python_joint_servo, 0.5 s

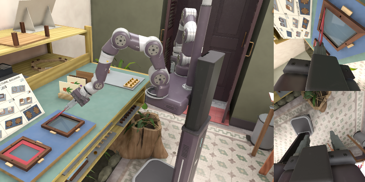R joints 53 -3 41 116 0 26 -52, 224 -402 172, 0 -1 -100, -1 -100 1, 71. L joints 37 18 48 96 17 -31 -119, 434 511 153, 51 57 -65, -69 -19 -70, 2. Torso joints 795. Base. Camera -408 1107 786, 49 -74 -46, -82 -57 6
right.servo_j([0.916, -0.059, 0.710, 2.028, -0.001, 0.452, -0.907])
right.gripper.move(0.071)
left.servo_j([0.645, 0.308, 0.832, 1.679, 0.288, -0.549, -2.085])
left.gripper.move(0.002)
torso.move(0.795)
base.move(0.000, 0.000, 0.000)

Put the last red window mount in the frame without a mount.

right.servo_j([0.914, -0.060, 0.710, 2.029, -0.003, 0.452, -0.904])
left.servo_j([0.620, 0.350, 0.849, 1.661, 0.350, -0.632, -2.145])
left.gripper.move(0.000)
